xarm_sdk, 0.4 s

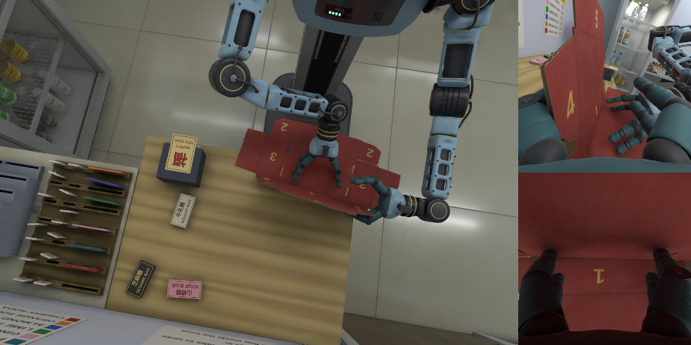R 474 1 877, 76 0 -65, 0 100 0, 112, tips 18 -67 131, 19 68 130, -19 66 131, -19 -66 131. L 538 91 987, 1 -100 6, -96 1 29, 71, tips 19 43 129, 19 -44 129, -19 -44 129, -19 43 130. Base. Camera 714 -137 1919, -21 -4 -98, -16 99 0
right.set_servo_cartesian([474.0, 1.1, 877.2, -179.8, 49.6, -179.8])
right.set_gripper_position(850)
right.move_thumb(18.3, -66.8, 131.1)
right.move_index(18.6, 68.1, 130.4)
right.move_middle(-18.6, 66.2, 131.0)
right.move_ring(-18.6, -66.4, 131.2)
left.set_servo_cartesian([537.7, 91.0, 986.8, 77.4, -73.0, 12.4])
left.set_gripper_position(542)
left.move_thumb(18.6, 43.3, 129.3)
left.move_index(18.6, -44.2, 129.4)
left.move_middle(-18.6, -43.9, 129.2)
left.move_ring(-18.6, 43.0, 129.6)
base.move(0.0, 0.0, 0.0)

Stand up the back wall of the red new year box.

right.set_servo_cartesian([478.2, -1.5, 870.2, -179.8, 49.8, -179.9])
right.set_gripper_position(779)
right.move_thumb(20.9, -56.3, 134.7)
right.move_index(18.6, 49.0, 135.5)
right.move_middle(-18.6, 65.7, 131.2)
right.move_ring(-18.6, -65.6, 131.1)
left.set_servo_cartesian([473.5, 100.7, 956.8, -93.6, -76.0, 174.8])
left.set_gripper_position(530)
left.move_thumb(18.6, 43.5, 129.3)
left.move_index(18.6, -42.2, 129.4)
left.move_middle(-18.6, -39.1, 129.2)
left.move_ring(-18.6, 43.5, 129.5)
base.move(0.0, -0.2, 0.0)
